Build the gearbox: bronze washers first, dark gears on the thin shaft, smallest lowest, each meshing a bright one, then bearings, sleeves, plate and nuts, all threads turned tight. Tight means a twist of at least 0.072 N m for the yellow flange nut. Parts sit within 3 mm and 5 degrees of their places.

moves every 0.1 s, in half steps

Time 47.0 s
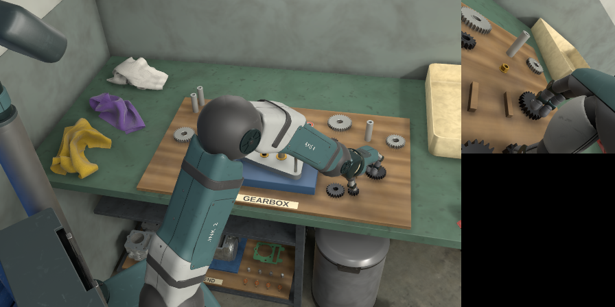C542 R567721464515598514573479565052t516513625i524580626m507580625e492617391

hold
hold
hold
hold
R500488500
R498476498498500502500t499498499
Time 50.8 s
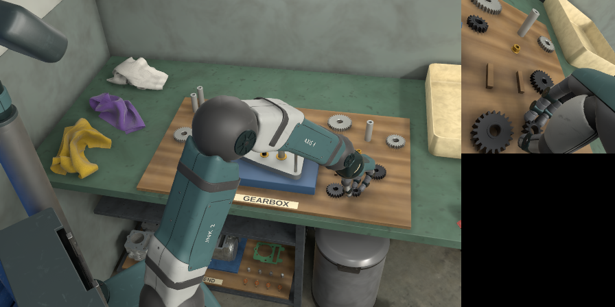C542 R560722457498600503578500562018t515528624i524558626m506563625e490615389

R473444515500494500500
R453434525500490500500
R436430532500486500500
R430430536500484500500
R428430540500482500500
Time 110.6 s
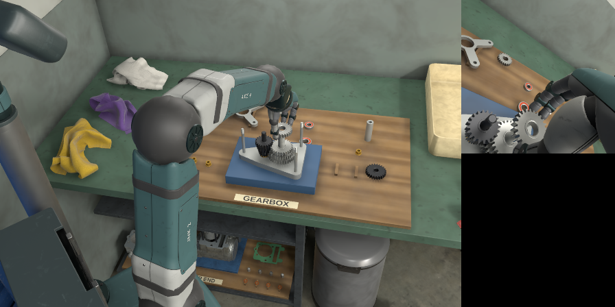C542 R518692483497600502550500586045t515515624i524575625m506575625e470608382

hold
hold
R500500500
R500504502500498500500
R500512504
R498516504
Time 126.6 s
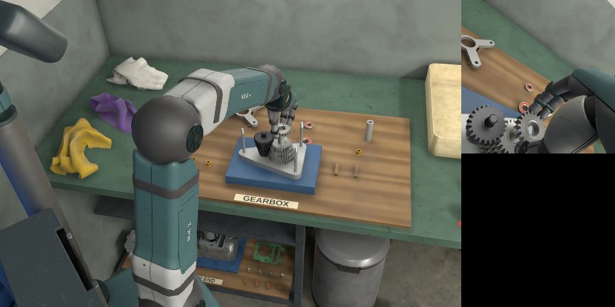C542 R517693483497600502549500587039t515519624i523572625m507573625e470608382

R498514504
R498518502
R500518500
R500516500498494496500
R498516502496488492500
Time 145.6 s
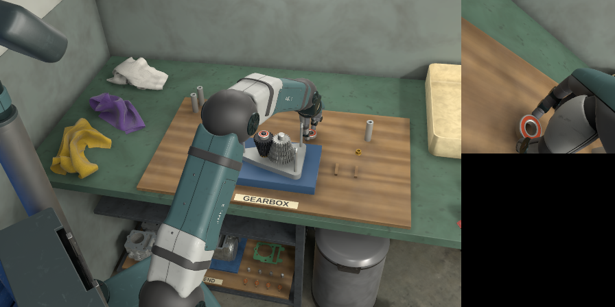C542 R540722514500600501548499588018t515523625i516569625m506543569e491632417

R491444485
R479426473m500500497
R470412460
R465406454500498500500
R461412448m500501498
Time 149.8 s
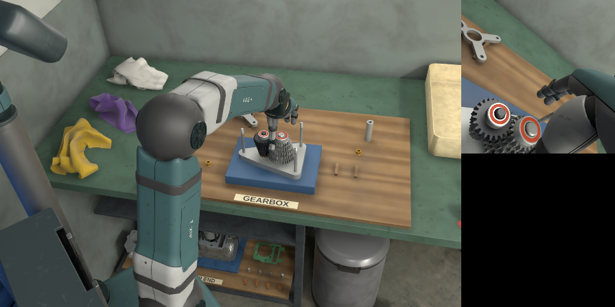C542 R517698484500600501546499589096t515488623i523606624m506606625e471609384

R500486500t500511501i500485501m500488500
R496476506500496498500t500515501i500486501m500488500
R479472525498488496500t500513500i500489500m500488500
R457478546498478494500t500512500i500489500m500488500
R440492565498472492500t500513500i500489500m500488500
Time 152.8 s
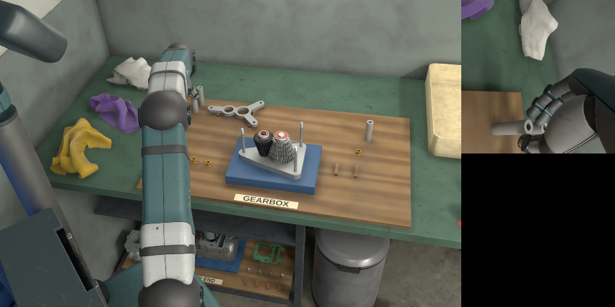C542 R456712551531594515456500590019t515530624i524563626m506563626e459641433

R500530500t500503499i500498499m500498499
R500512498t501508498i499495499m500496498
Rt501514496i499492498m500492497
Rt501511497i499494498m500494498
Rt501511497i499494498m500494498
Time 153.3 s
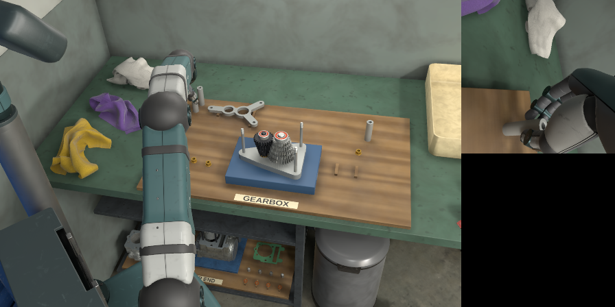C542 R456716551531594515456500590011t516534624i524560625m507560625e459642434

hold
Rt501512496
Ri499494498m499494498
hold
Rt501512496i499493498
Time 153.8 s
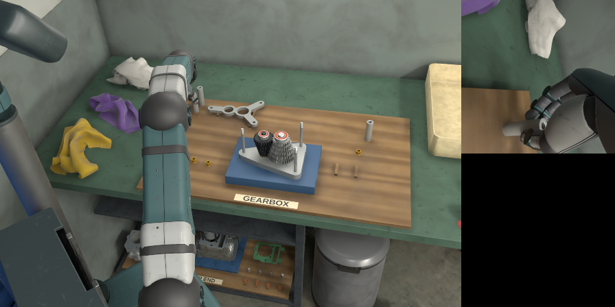C542 R456716551531594515456500590010t516535624i524560625m506560625e459642434

Rm500493497
Rt501513496
hold
R500492500
R502482498
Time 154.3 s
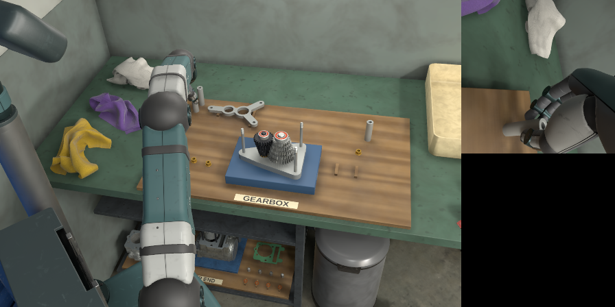C542 R456715551531594515456500590010t516535624i524559625m506560625e459642433

R507470490
R513462479500502500500
R527458455500504500500
R540456432500506500500
R549454415500508500500
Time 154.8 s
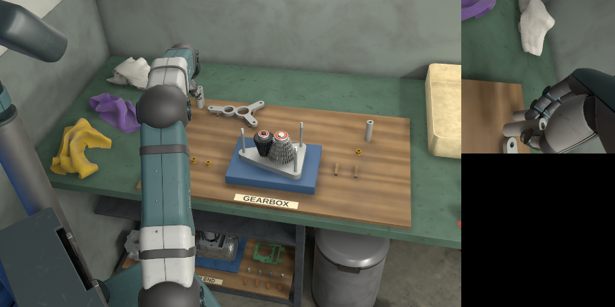C542 R461706543531594515458500591010t516535624i524559625m506560625e461632425

R555456411500510500500
R555458411498510500500
R555458411498510500500
R555458409498510500500
R557458409498512500500
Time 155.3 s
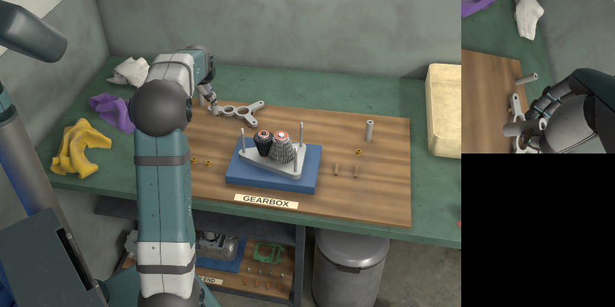C542 R474695519532594513466499594010t516535624i524559625m506560625e464616403

R557458409498512500500
R557458411498514500500
R557460411498514500500
R555462415498514500500
R546472430498512500500
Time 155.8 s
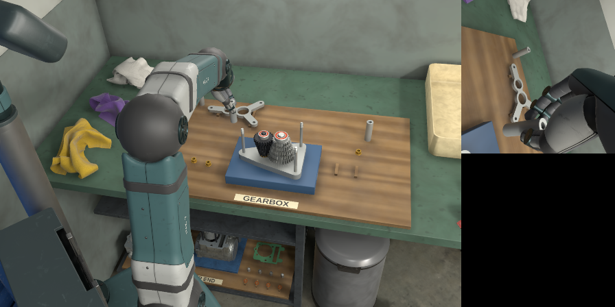C542 R488685496533594509477499597010t516535624i524559625m506560625e465608381

R535484450498510500500
R522496471
Rt500512496
hold
hold
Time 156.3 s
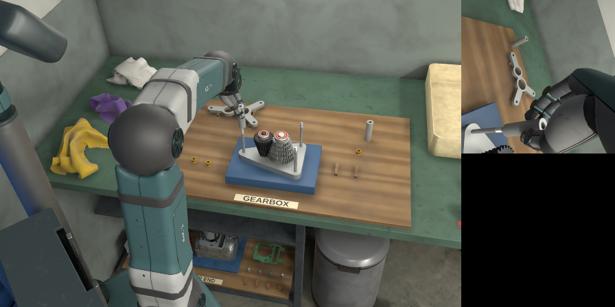C542 R492683489533594506481500598010t516535624i524559625m506560625e464607375

R502498500
hold
R502498500
R502498500
R502498500
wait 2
R498504500
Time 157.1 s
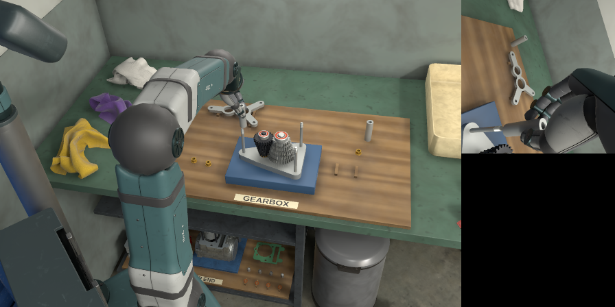C542 R493682489534594506482500598010t515535624i524559625m506560625e464607376

R496510500
R496516500
R498518500
R500528500
R500540500
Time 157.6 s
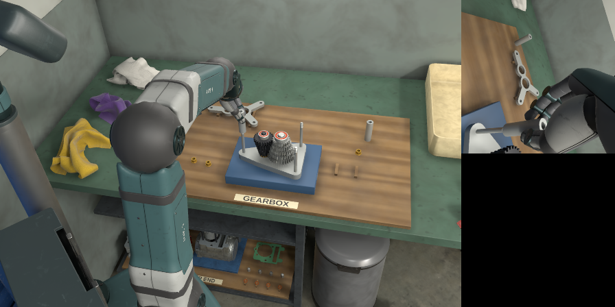C542 R492688489533594506481500598010t515535624i524559625m506560625e464607377

R500554500
R500562500
R500560500
R500552500
R500538500
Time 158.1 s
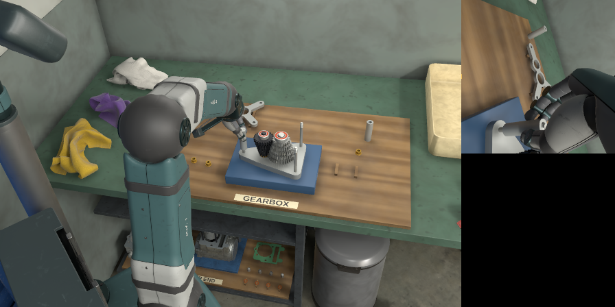C542 R492702489533594506481500598010t515534624i524559625m506560625e466608383

R500524500
R500512500
hold
hold
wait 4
R498500500
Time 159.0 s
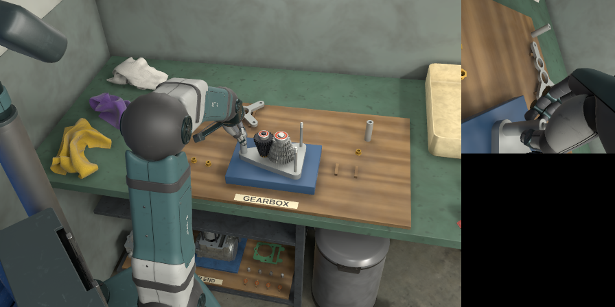C542 R492705489533594506481500598010t515534624i524559625m506560625e466609384

hold
hold
R500498500t500510497i499496499m500495498
R500496500t500503499i500499499m500498499
Rt500499500i500501500m500501500
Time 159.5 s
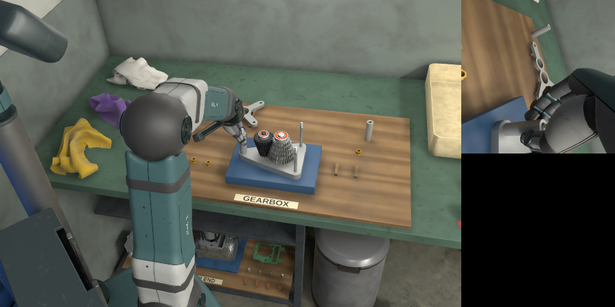C542 R492704489533594506481500598012t515533624i524559625m506560625e466609384

Rt500497500i500503500m500503500
Rt500495500i500505500m500505500
Rt500494500i500507500m500507500
Rm500505500
R500498500t500498500
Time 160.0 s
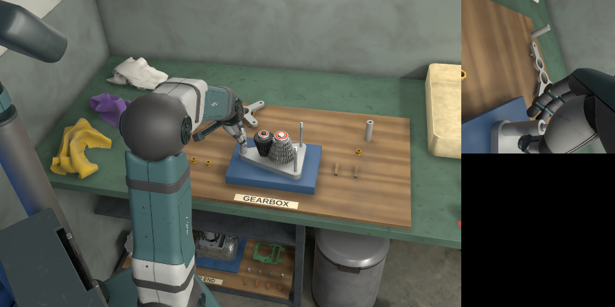C542 R492704489533594506481500598026t515527624i524567625m506567625e466609384

R500490500e500490500
R500474500e500474500
R500458500e500460498
R500450500e498456496
R500450500e498456496
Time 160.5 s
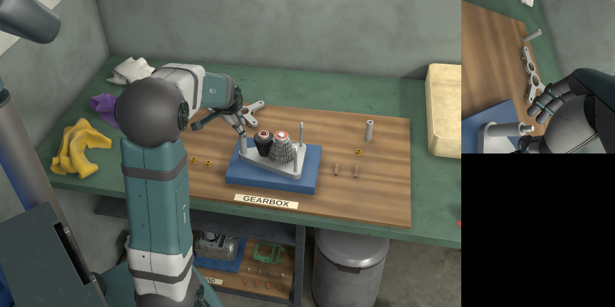C542 R492695489533594506481500598026t515527624i524567625m507568625e466602384

R500452500e500456498
R500462500e500456502
R500480500e502468506
hold
hold
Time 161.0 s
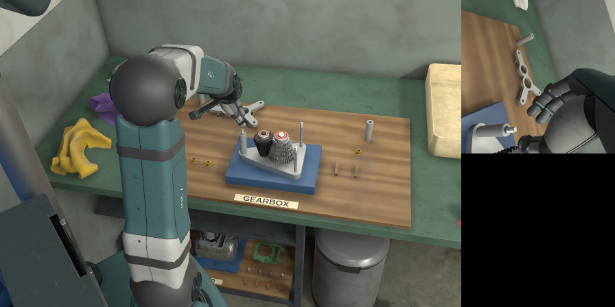C542 R492689489533594506481500598026t515527624i524567625m507568625e466593384

hold
hold
R488504531500500504500t500497500i500503500m500503500
R474512563500502508500t500494500i500506500m500505500
R463518586499504512500
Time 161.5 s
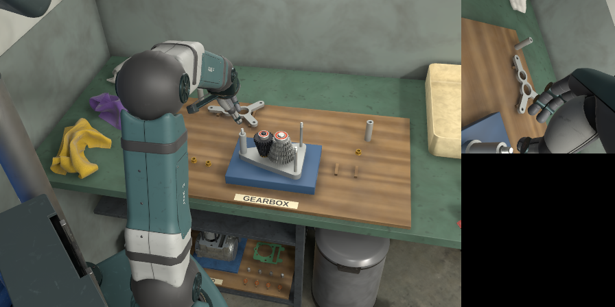C542 R489691497530595505482500598033t515523624i524571625m507571625e467595390

R459520592501506514500
R457518594501506514500
R457520596501506514500
R454520598501506514500
R456520598501508514500
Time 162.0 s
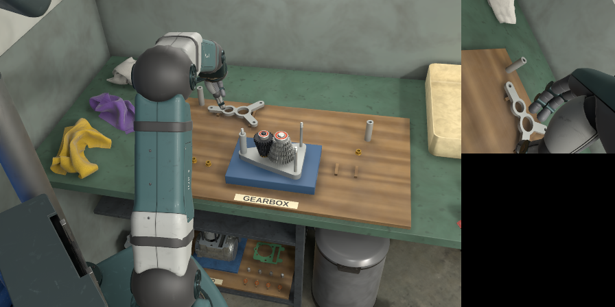C542 R478696522518598504488499599037t515521624i524573625m507573625e467605411

R457520596499508514500
R457520596499508514500
R457518596499508514500
R457520596501510512500
R459522592501510512500
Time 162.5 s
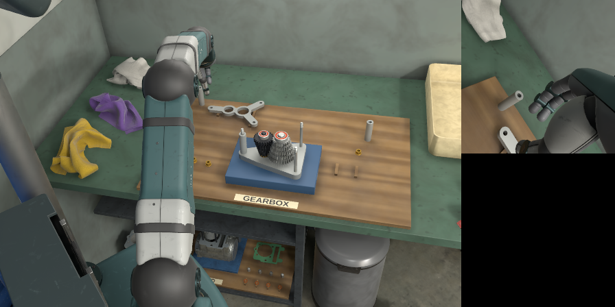C542 R466701547506600501496499600037t515521624i524573625m507573625e465623431

R461524586499510512500
R470528568499508510500
R479528545
R491516522502502502500
hold
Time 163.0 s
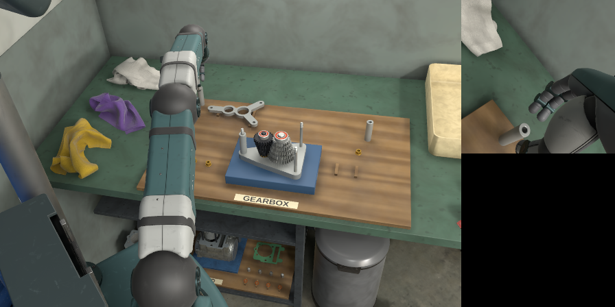C542 R460707560500600499501501600037t515521624i524573625m507573625e462644443

hold
R500498500
R500502500t501505500i500495500m500495500
R500522500t501511500i500489500m500488500
R502542500t500511500i500489500
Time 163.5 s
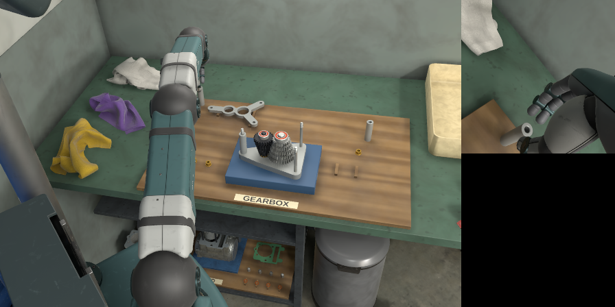C542 R460710560500600500501500600024t515527624i524566625m507565625e462645443

R502544500t500510500i500490500m500493500
R500528500t500502500i500496500m500495500
R500512500t500502500i500496500
Ri500499499m500499499
Rt501508498i499497499m500498499
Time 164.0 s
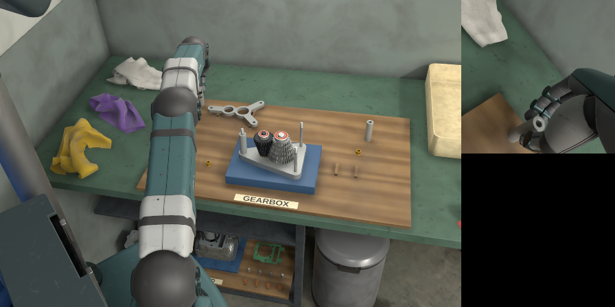C542 R461715560500600500501500600013t515532624i524560625m507559625e462647444

Rt501513496i499496498m499496498
hold
Rt501512496i499493498m500494498
Rt501511497
hold
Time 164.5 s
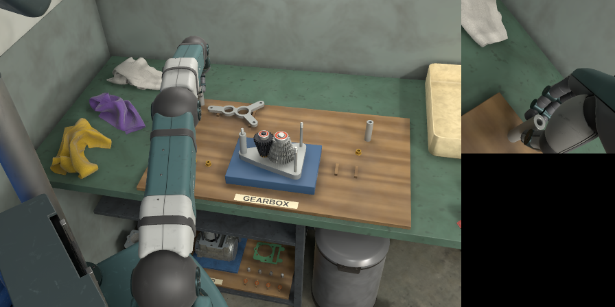C542 R461715560500600500501500600010t515534624i524560625m507559625e463647444

hold
hold
hold
R500498498
R500492498
R502482498
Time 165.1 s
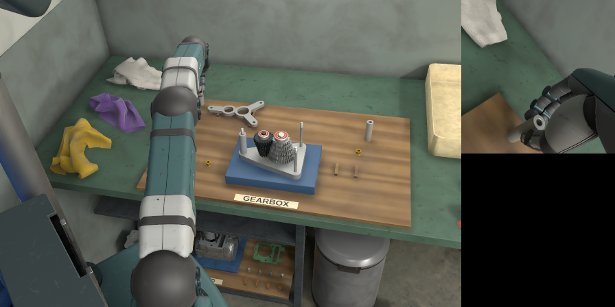C542 R461715560500600500501500600010t515534624i524559625m507559625e463646444

R508470492500502500500
R519462483500504500500
R540460460500506500500
R561464439500510500500
R574466428500512500500
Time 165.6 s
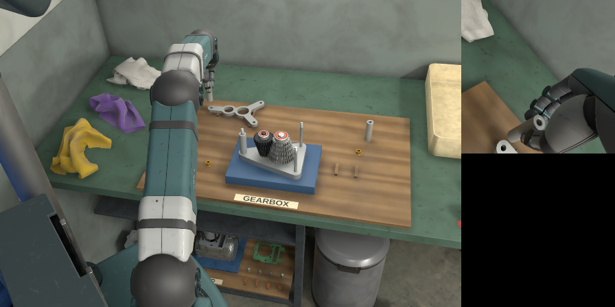C542 R470706551500600500507500600010t515534624i524559625m507559625e465633437

R578466424500512500500
R578468424498514500500
R578468424498514500500
R580468424500514500500
R580468424500516500500
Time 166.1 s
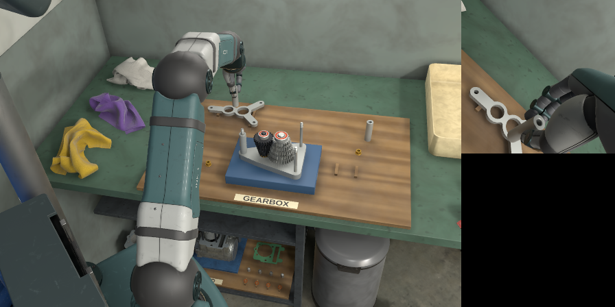C542 R490697531500600501520499598010t515534624i524559625m507559625e472614422

R580468424498516500500
R580468424498516500500
R582468424498516500500
R582468424498518500500
R580468424498518500500
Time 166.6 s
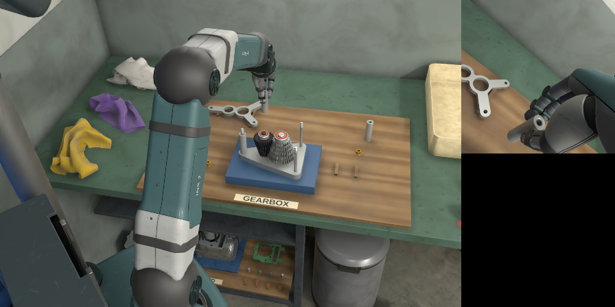C542 R511689511500600501535500594010t515534624i524559625m507559625e476604407

R580468424498518500500
R580470424500518500500
R578472428500518500500
R565480440498516500500
R549488455498512500500
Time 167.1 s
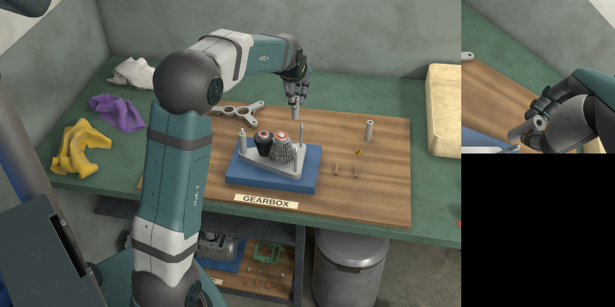C542 R528683494500600500549500587010t515534624i524559625m507559625e478598395

R527498475
R513498491
hold
hold
Rt502511496
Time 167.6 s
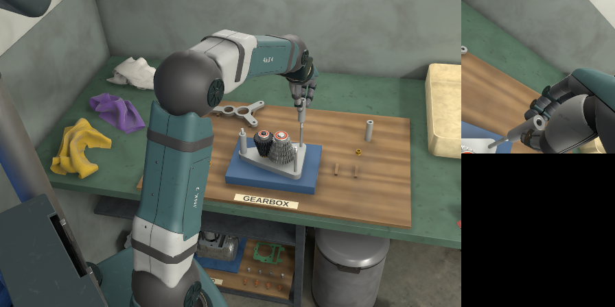C542 R531682492500600500550500587010t515534624i524559625m507559625e478598394

R500500500
R500504500
R500508502
R502512502t502513496i498493498m499494497
R502516502
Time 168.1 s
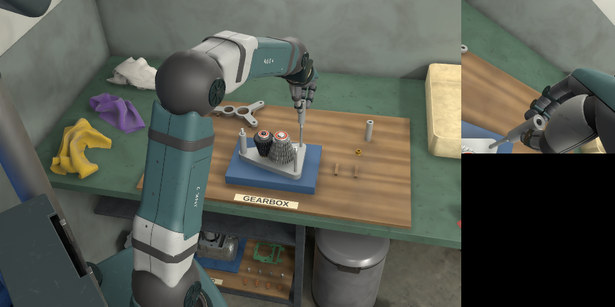C542 R531684492500600500550500587010t516534624i524560625m506558625e479598394

R500524500
R500534500
R500548500
R500560500
R500560500
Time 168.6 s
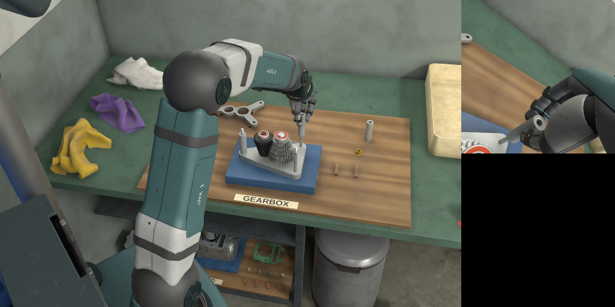C542 R531696492500600500550500587010t516534624i523560625m506558624e481600398

R500556500
R500546500
R500532500
R500518500
Rt501514496m500496499
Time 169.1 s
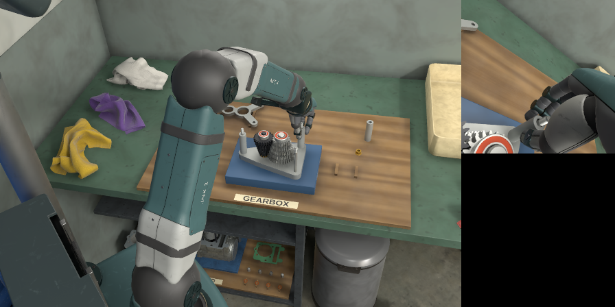C542 R531705492500600500550500587010t516534624i523559625m506558624e483603402

hold
hold
Rt500512496m500496498
Rt500506498i500497499m500498499
R502498500t501500500i500499500m500499500
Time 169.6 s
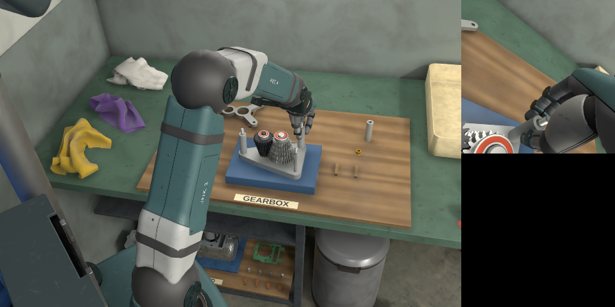C542 R531705492500600500550500587010t515534624i523559625m506558625e483603402

R500490500t500498500i500502500m500502500
R500478500t500496500i500505500m500504500
R506458502t500490500i500511500m500513500
R514436505500502500500t500488500i500512500m500514500
R537442512500506500500t500492500m500510500
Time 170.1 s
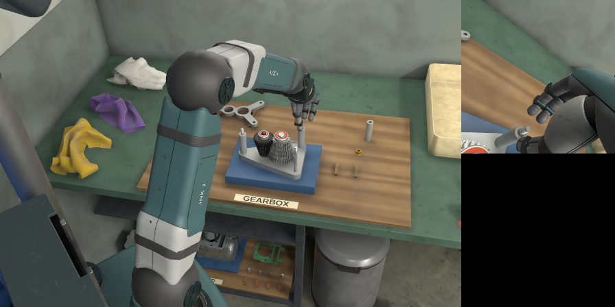C542 R533694493500600500551500586034t515522624i524571625m506571625e482601399

R571474522500510500500i500504500
R594510531500512500500i500501500
R602526534500512500500
R602530532500510498500
R602532532500510498500
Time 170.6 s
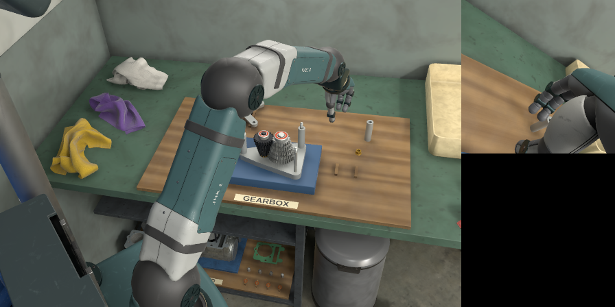C542 R557697501500600499559501581038t515521624i524573625m506573625e493611408

R602536532502510500500
R598536532502510498500
R585536525502508498500
R563536518
R537528510502504498500
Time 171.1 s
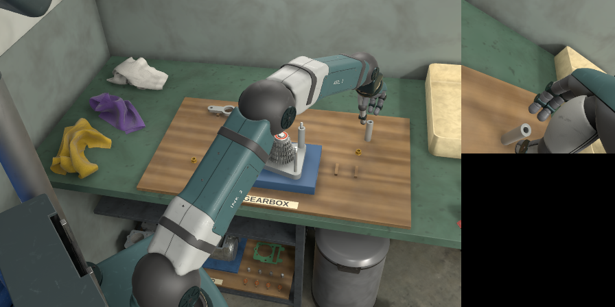C542 R578707508500600500565500576038t515521624i524573625m506573625e507628418

hold
R504502500500500500500
hold
hold
hold
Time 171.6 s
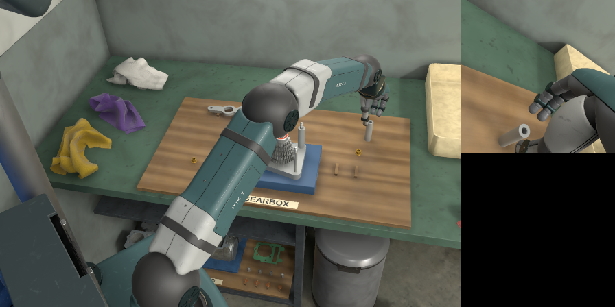C542 R579707508500600500565500576038t515521624i524573625m506573625e508631419

R498522500t500512500i500488500m500489500
R498544500m500488500
R500544500t500512500i500487500m500488500
R500528500t500504500i500494500m500495500
Rt500503500m500496500
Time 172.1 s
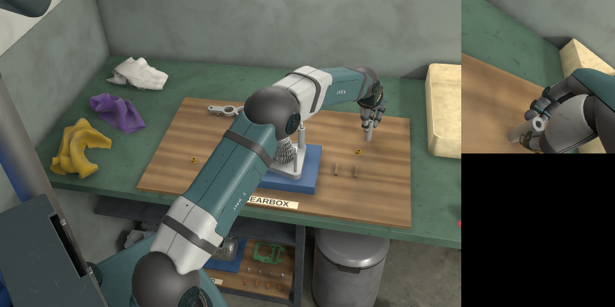C542 R579715508500600500565500576013t515532625i524560626m506561625e509633420

R500504500t500502499i500498499m500499499
R500502500t501508497i499496498m500497498
Rt501514495i499494497m500495497
Ri499494498m500494498
hold
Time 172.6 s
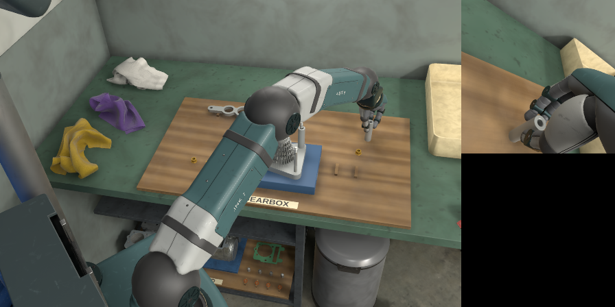C542 R579716508500600500565500576010t515534623i524559625m507559625e509634420

Ri498493498
Rm499494497
hold
hold
hold
